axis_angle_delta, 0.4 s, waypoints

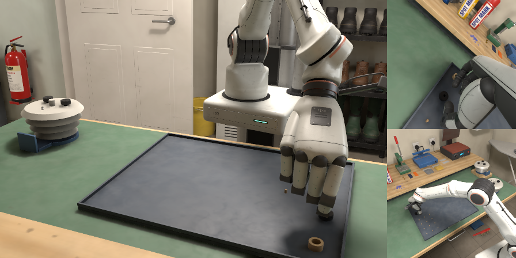R 687 412 864, 0 0 -100, 97 25 0, 24, tips 23 35 154, 24 98 156, 9 62 105, -14 57 93, -31 55 85. Base. Camera 1359 527 1263, -81 -46 -36, -50 87 0

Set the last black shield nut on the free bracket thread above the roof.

position: -0.1 0.4 -1.5; rotation: 0.30 0.00 -0.95 0.2; gripper: 1.3; thumb: 0.1 0.8 0.0; index: 0.1 -0.5 0.0; middle: 0.0 0.0 0.0; ring: 0.0 0.0 0.0; little: 0.0 0.0 0.0
base: 0.0 0.0 0.0
